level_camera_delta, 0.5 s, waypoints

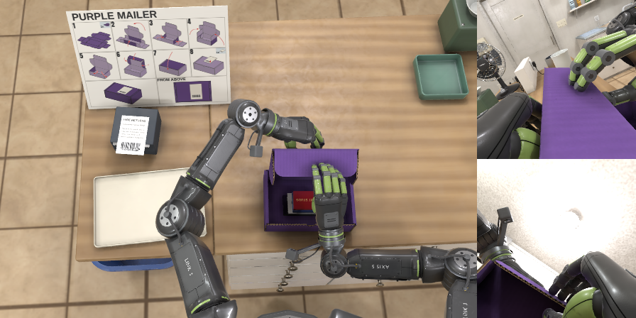R 193 1193 438, -14 11 98, -3 -99 11, 18, tips 15 31 124, 20 63 125, 2 65 127, -13 63 122, -28 59 109. L 185 1244 504, 36 90 -24, -93 35 -9, 10, tips 15 -34 125, 21 -59 125, 4 -60 125, -13 -60 122, -28 -62 110. Base. Camera 2286, 0 93 37, 100 0 0

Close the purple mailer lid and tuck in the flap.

R502526504483500498525t500490501i502518499m504513497r502517497l501515499 L500478502500500500499t500500500i500500501m500500500r501500500l500500500 B500500500
